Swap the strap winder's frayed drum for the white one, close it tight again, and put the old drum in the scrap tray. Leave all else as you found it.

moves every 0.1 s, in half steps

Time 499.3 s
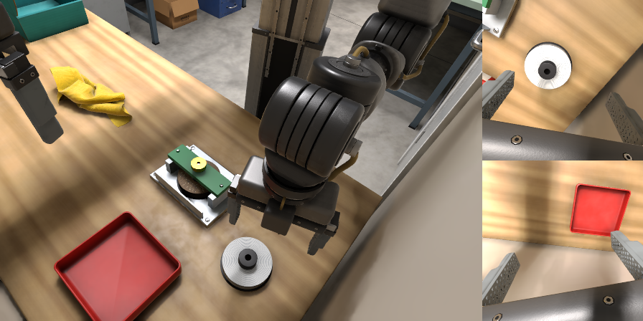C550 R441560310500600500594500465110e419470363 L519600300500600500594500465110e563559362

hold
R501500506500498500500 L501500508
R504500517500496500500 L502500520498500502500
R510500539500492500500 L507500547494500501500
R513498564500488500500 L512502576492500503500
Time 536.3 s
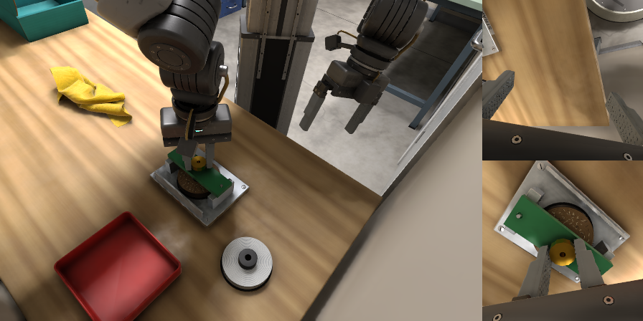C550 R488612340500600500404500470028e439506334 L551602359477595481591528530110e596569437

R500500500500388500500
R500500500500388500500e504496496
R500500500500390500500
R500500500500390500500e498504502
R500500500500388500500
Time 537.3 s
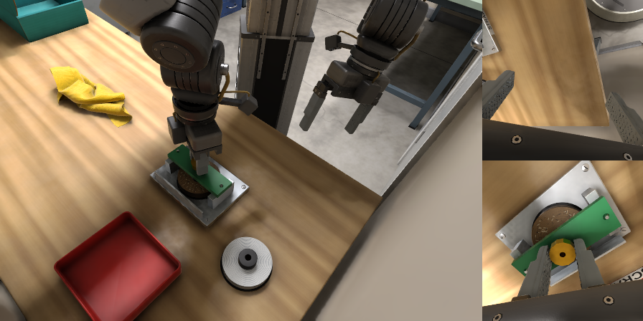C550 R488612340500600500545500411028e441504332 L551602359477595481591528530110e596569437

R500492502500486500500e487508507
R500492500e491504505
hold
hold
hold
R500490500
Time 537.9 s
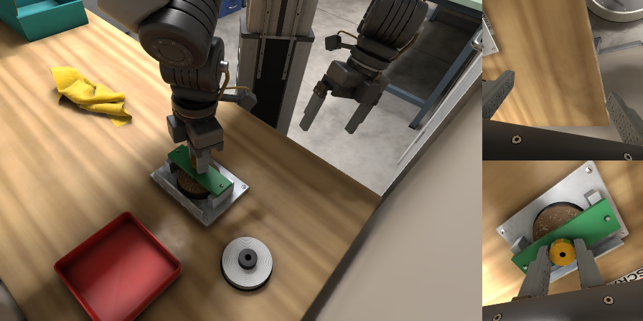C550 R488611340500600500548500412028e439505333 L551602359477595481591528530110e596569437

R498480502500502500500
R482474514500510500500
R463474530500518500500
R437480548500528500500
R417490560500536500500
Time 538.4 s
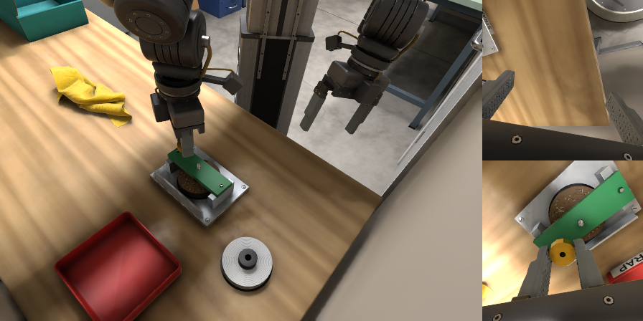C550 R479605346500600500535500406028e431501335 L551602359477595481591528530110e596569437

R408508569502540500500
R412526567502540500500
R428554557500542500500
R445576542500540500500e453546559
R467582525500534500500e480548540
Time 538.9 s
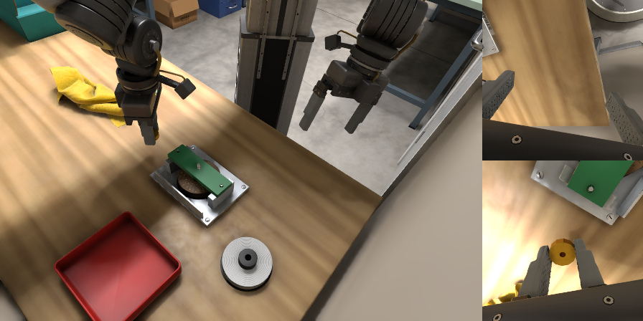C550 R460617360500600501500501400028e411508350 L551601359477595481591528530110e596569437

R485570510500526500500
R496550502498516500500
R500532500498508500515
R502514500
hold
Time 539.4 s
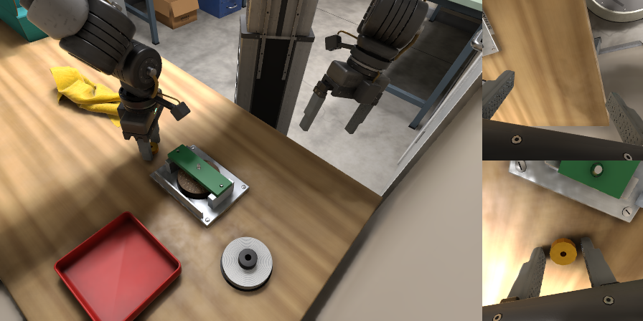C550 R459627360500600500490500401043e411515354 L551602359477595481591528530110e596570437

hold
R500500498
hold
R500500500
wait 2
R500490500
R500476500500502500500
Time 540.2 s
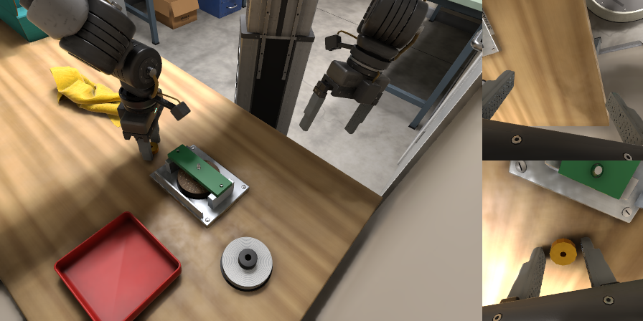C550 R459627360500600500490500401043e411515354 L551602359477595481591528530110e596570437

R502454496500510500500
R509438495502518500512
R522428484500528500500
R539430472500534500500
R557446458500536500500e552472445
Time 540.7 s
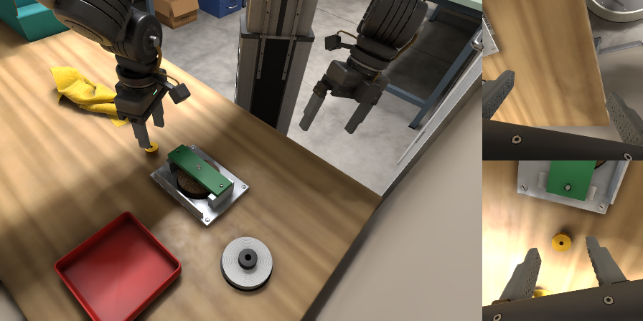C550 R463612358500600500472500404055e411508350 L551602359477595481591528530110e596570437

R570466447502536500500
R576486444502536500500
R579498442500538500500
R576506446500536500500
R568514451500534500500
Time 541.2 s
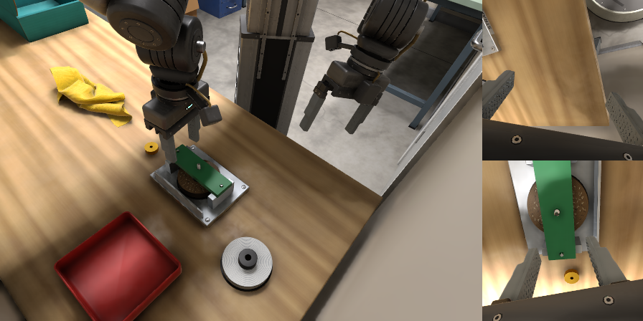C550 R482608344500600500444501417055e429507338 L551602359477595481591528530110e596569437

R544530468500522500500
R522540484500512500500
R504538496
R500526500
R498514502
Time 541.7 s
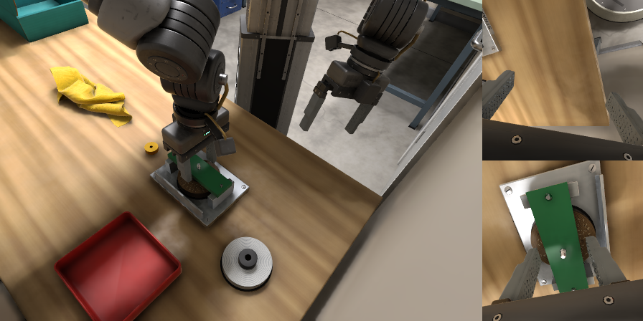C550 R488616340500600501435501424055e436512337 L551602359477595481591528530110e596569437

hold
hold
R500500500500500500460
R500500500500500500460
R500500500500500500460
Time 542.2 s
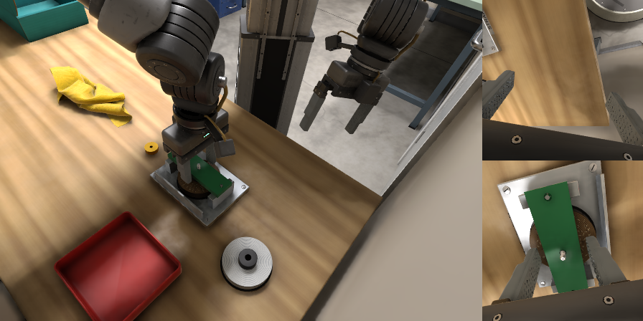C550 R488616340500600501435501424050e436513337 L551602359477595481591528530110e596569437

R500500500498500500460
R500500500498500500490
R500500500500500500490
R500500500500500500490
hold
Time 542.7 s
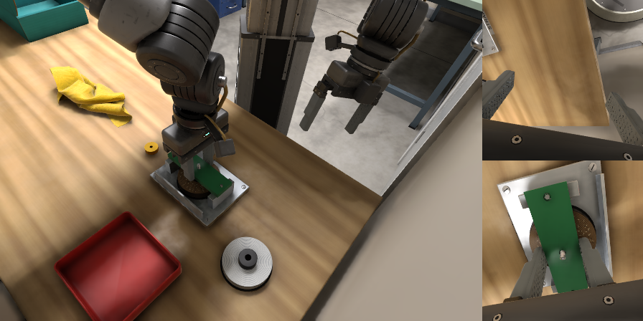C550 R488616340500600500435500424039e436513337 L551602359477595481591528530110e596569437

hold
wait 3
R500492500
R500480500
R500460500
R498442500
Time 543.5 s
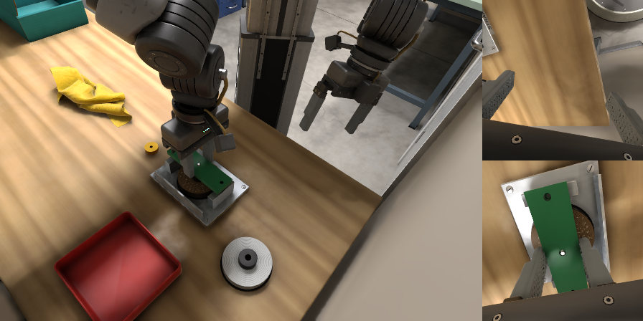C550 R488612340500600500435500424039e435511336 L551602359477595481591528530110e596569437

R488426501
R468420501e464436494
R434442501
R403474502
R387500502
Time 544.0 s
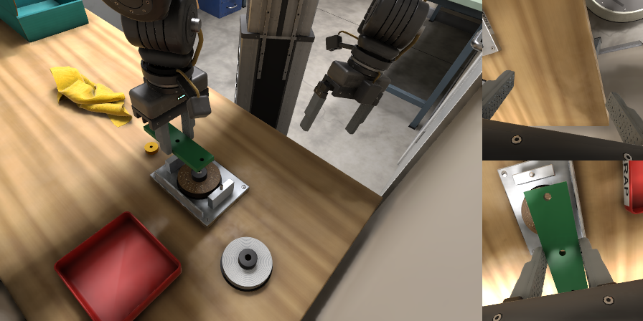C550 R476598340500600500435500424039e423498339 L551602359477595481591528530110e596569437

R387516502
R401544502
R419570502
R446592500
R468598499e506548515
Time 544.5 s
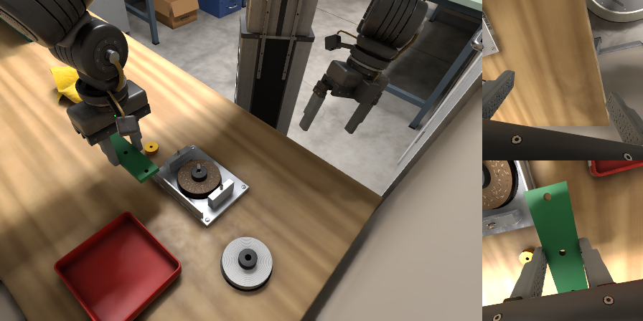C550 R454610340500600500435500424039e407503352 L551602359477595481591528530110e596569437

R484588500e518546504
R492570499
R498546500
R500528500500500500515
R502514500
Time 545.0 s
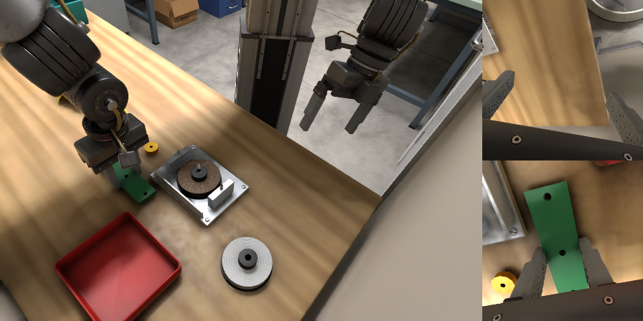C550 R451627339500600500435500424039e410511353 L551602359477595481591528530110e596570437

hold
hold
hold
hold
R500486500
R500468500
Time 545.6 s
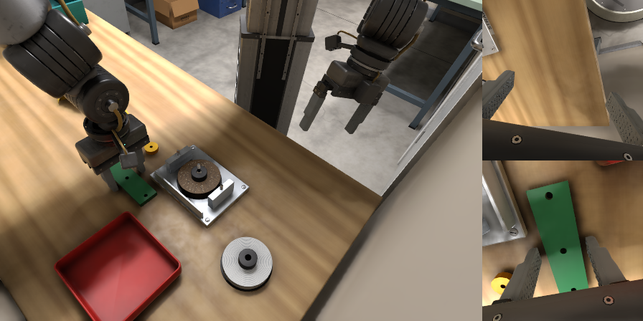C550 R451626339500600500435500424054e410512353 L551602359477595481591528530110e596570437

R504440498
R512416499500500500493
R532402499
R556406500
R584432501
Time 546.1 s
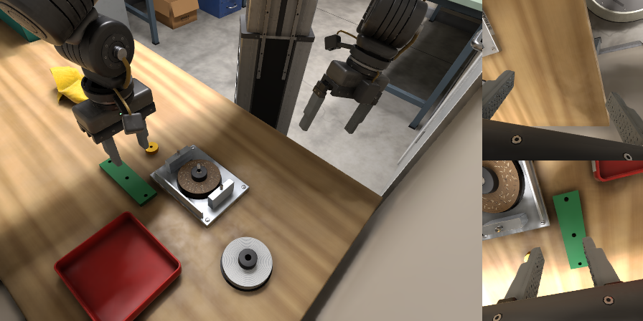C550 R459605340500600500435500424047e408501350 L551602359477595481591528530110e596570437

R607458497e579494434
R619484499e602510430
R619502499e609520437
R596536502
R564564501
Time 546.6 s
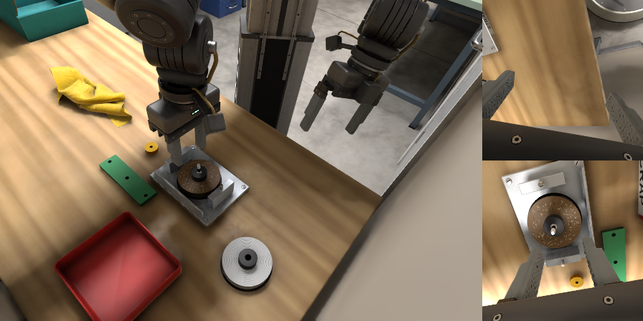C550 R485606340500600500435500424047e431504336 L551602359477595481591528530110e596570437

R532576501
R510572499
R498554500
R500534500
R502516500
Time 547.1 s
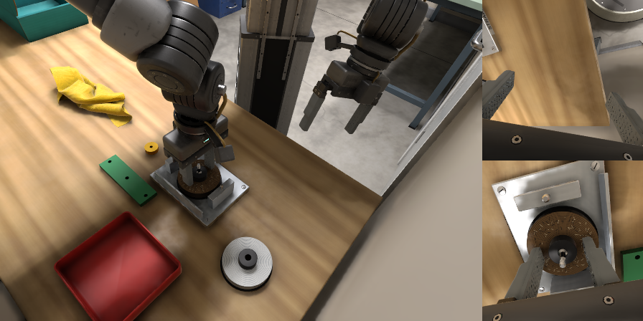C550 R488620340500600500435500424047e437515338 L551602359477595481591528530110e596570437

R500506500
hold
R498500502500500500460
R500498500500500500460
R500498500500500500460
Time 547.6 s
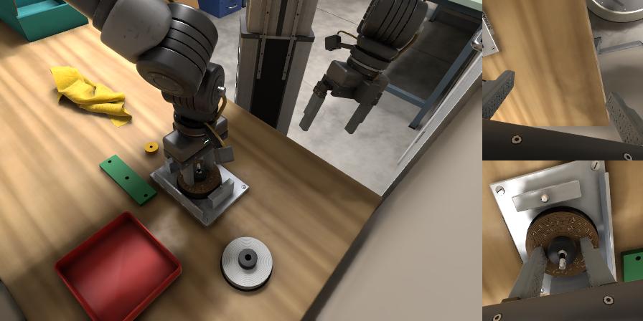C550 R488620340500600500435500424035e437516338 L551602359477595481591528530110e596570437

R502500500500500500460
R500500500500500500490
R500500500500500500490
R500500500500500500490
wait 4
R500490500
R500476500
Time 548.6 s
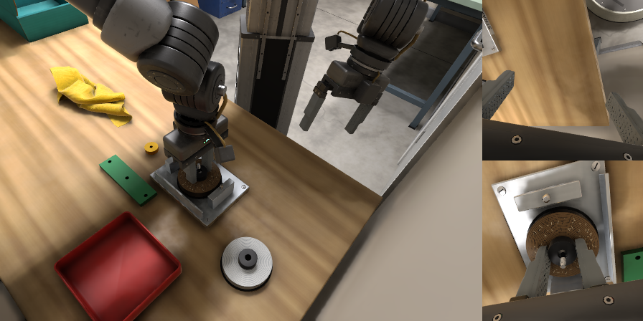C550 R488619340500600500435500424031e437515338 L551602359477595481591528530110e596570437

R500454500
R500434500
R500410498
R497398492e488426479
R476418461
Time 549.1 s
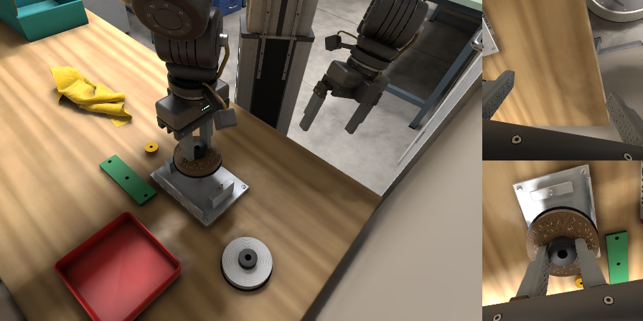C550 R487599339500600500435500424031e434504335 L551601359477595481591528530110e596570437

R455454427
R438482403
R435494397
R435498395
R439502397
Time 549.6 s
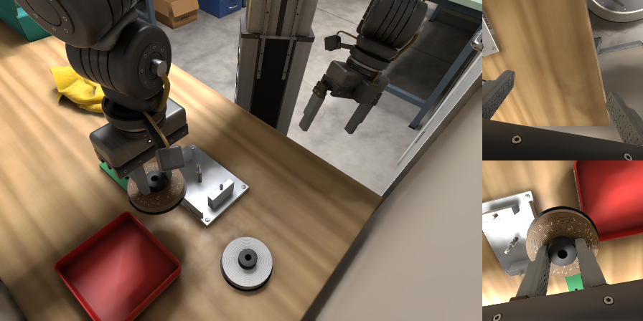C550 R472596314500600501435501424031e426495336 L551602359477595481591528530110e596569437

R442514399
R445534408
R455560431
R471576455
R486568478
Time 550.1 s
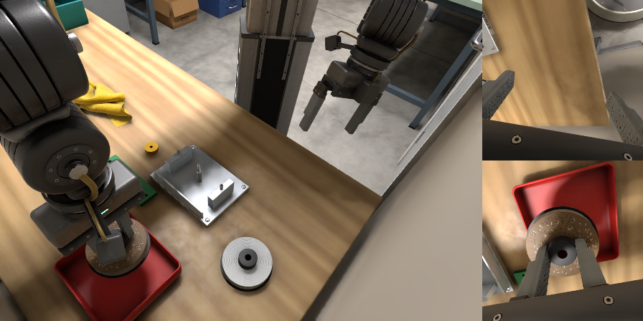C550 R462608296500600501435501424031e432500334 L551602359477595481591528530110e596569437

R497546494
R502522500
R502508502
hold
hold
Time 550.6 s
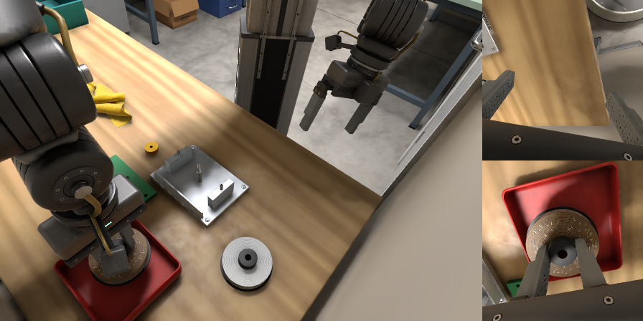C550 R462613295500600500435500424031e435504334 L551602359477595481591528530110e596569437

R500510502
R502520502
R502534502
R500540500
R500536500
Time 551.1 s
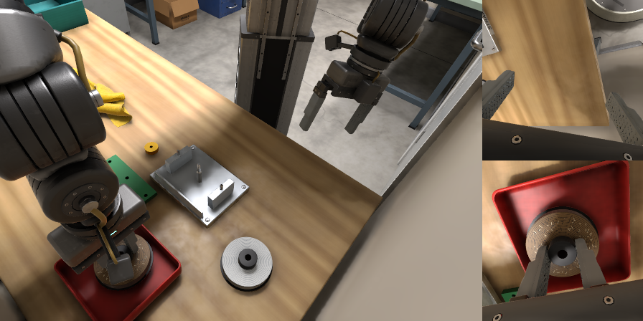C550 R462620296500600501435500424031e437509335 L551602359477595481591528530110e596569437

R500526500500500500515
R500512500
hold
hold
R500500500
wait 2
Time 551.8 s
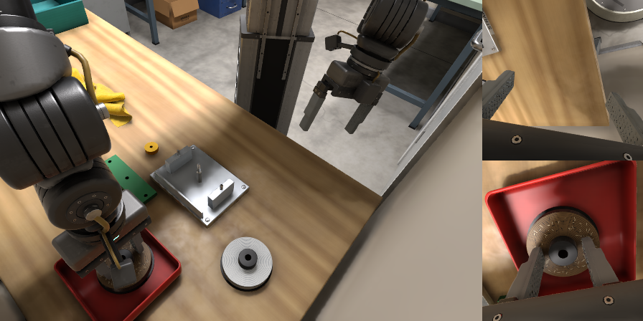C550 R462622295500600500435500424046e440511335 L551602359477595481591528530110e596569437

hold
R500486500
R504472500500502500500
R518460500498516500500
R540458502500532500503
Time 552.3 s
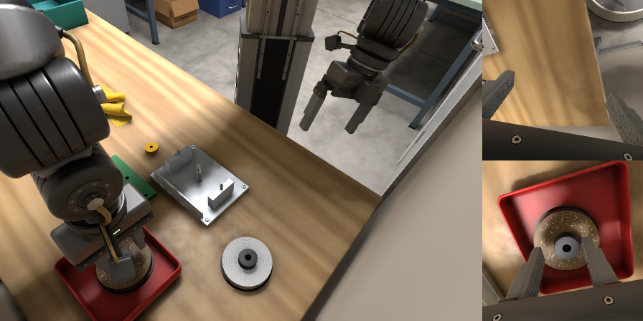C550 R464617296500600500430500429046e437508335 L551602359477595481591528530110e596569437

R564466503500546500500
R582480505500550500500
R590492506500552500500
R592496504500554500500e558512486
R588498503500554500500
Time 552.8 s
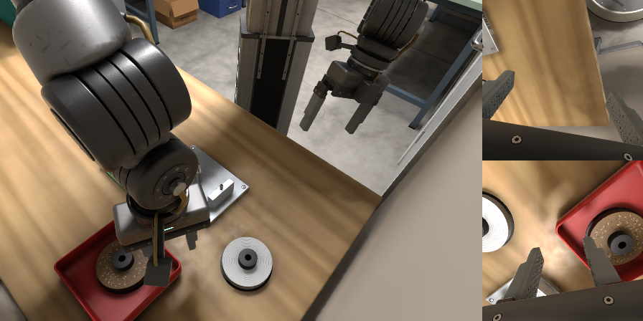C550 R484613297500600500406500466049e446509332 L551602359477595481591528530110e596569437

R590500504500554500500
R590500504500552500500
R590502506500552500500
R584502505500550500500
R574504504500546500500
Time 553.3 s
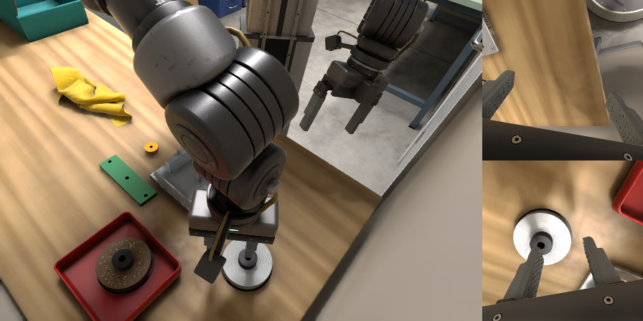C550 R506613298500600500401500511049e463514331 L551602359477595481591528530110e596569437

R552504502500532500500
R534506502500520500500
R514504499500510500500
hold
R498500500
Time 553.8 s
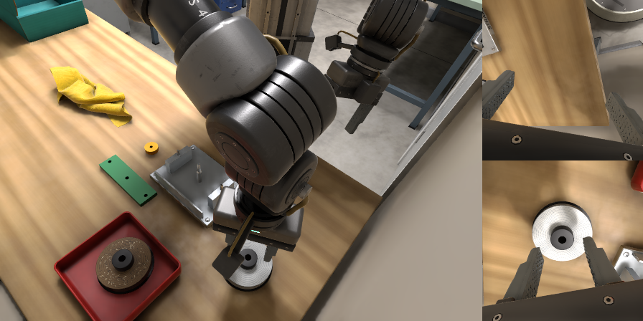C550 R512614299500600500403500524049e471516332 L551602359477595481591528530110e596569437

hold
hold
R500510500
R500520498
R500534498
R502540498
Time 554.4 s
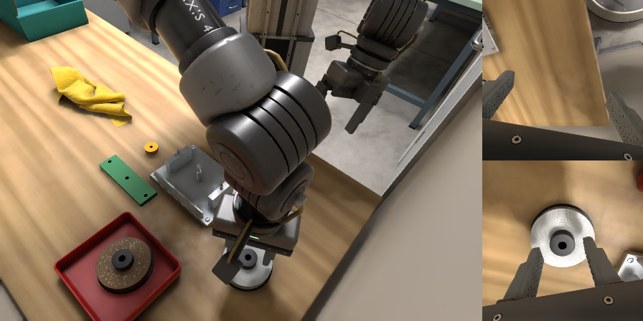C550 R512619298500600500403500524049e473518333 L551602359477595481591528530110e596569437

R502536500
R500524500
R498512500
hold
hold
R500500500500500500460
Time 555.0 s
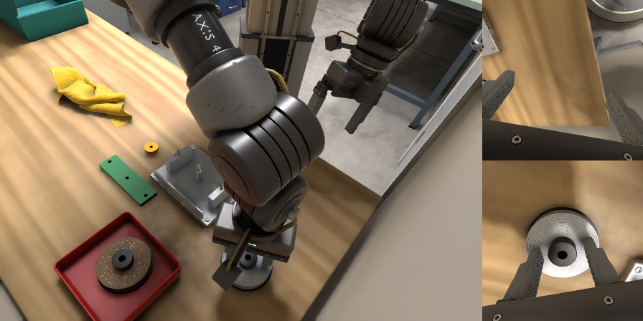C550 R512623298500600500403500524049e477521335 L551602359477595481591528530110e596569437

R500500500500500500460
R502500500500500500460
hold
R500500500500500500467
hold
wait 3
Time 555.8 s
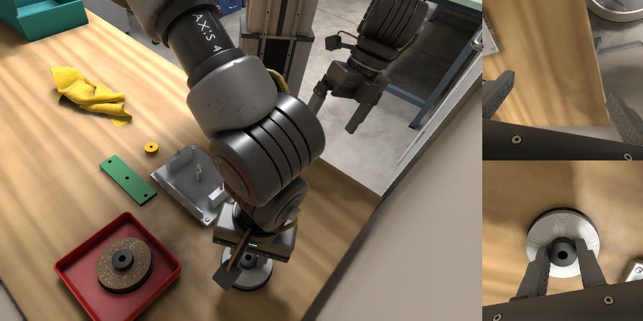C550 R512623298500600500403500524031e477521335 L551602359477595481591528530110e596569437

hold
R500486500
R500468502500498500500
R497440506500488500500
R490420517500478500500
R475416542500468500500
